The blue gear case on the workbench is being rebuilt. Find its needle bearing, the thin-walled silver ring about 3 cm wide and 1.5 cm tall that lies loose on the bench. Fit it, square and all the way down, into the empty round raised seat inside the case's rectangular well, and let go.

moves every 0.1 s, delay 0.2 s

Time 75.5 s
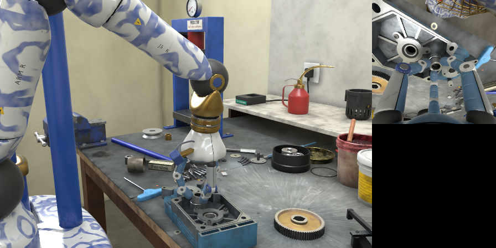C515 R506583425494599510462489592025t500484647i520511647m481511647e447481388

Rt500503499i494496499m504499499
Rt500504498i493497498m504498499
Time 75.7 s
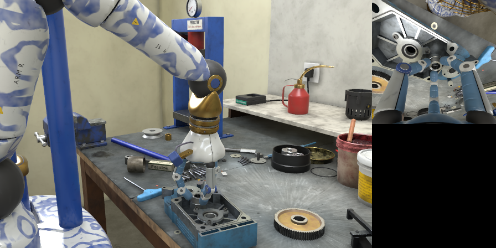C515 R506583425496599511462489592024t500483648i520510648m482511646e446480388

hold
hold
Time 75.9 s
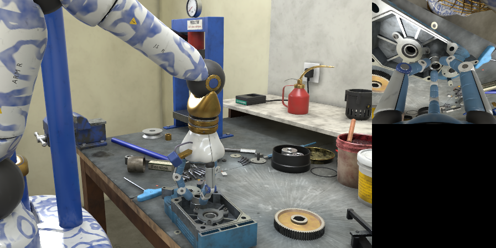C515 R506583425496599511462488592023t500484647i519510648m483511647e445480388

Rt500500499i500500499m499500500
R500501500t500500501i500499500m499500500
Rt500499500i501500500m499501500
Rt500498500i501501500m499501500
Rt500497500i502501500m498501500
